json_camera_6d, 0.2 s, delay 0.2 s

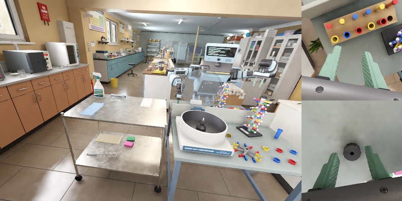R 312 35 1442, -5 92 39, -27 37 -89, 44. L 993 -138 1177, -22 95 20, -77 -30 56, 36. Base. Camera 618, 6 -92 -40
{"right": {"position": [0.312, 0.035, 1.442], "rotation": [0.963, 0.152, -0.224, -0.265, 0.368, -0.891], "gripper": 0.044}, "left": {"position": [0.993, -0.138, 1.177], "rotation": [-0.599, 0.035, -0.800, -0.771, -0.297, 0.564], "gripper": 0.036}, "base": [0.000, 0.000, 0.000]}

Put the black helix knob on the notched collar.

{"right": {"position": [0.311, 0.048, 1.447], "rotation": [0.963, 0.151, -0.225, -0.266, 0.366, -0.892], "gripper": 0.044}, "left": {"position": [0.993, -0.138, 1.177], "rotation": [-0.599, 0.035, -0.800, -0.771, -0.297, 0.564], "gripper": 0.036}, "base": [0.000, 0.000, 0.000]}
